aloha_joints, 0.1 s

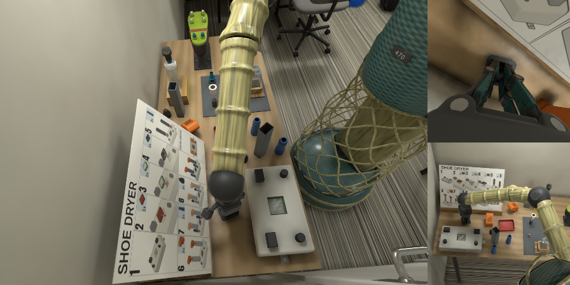R joints 102 0 52 72 -64 -58 59, 821 158 35, 0 1 -100, 3 -100 -1, 11. Torso joints 670. Base. Camera 878 317 754, -13 -49 -86, -93 36 -7
[1.773, -0.001, 0.900, 1.255, -1.111, -1.019, 1.028, 0.10, 0.670, 0.000, 0.000, 0.000]

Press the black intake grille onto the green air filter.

[1.813, 0.010, 0.918, 1.284, -1.095, -1.042, 0.957, 0.01, 0.671, 0.000, 0.000, 0.000]
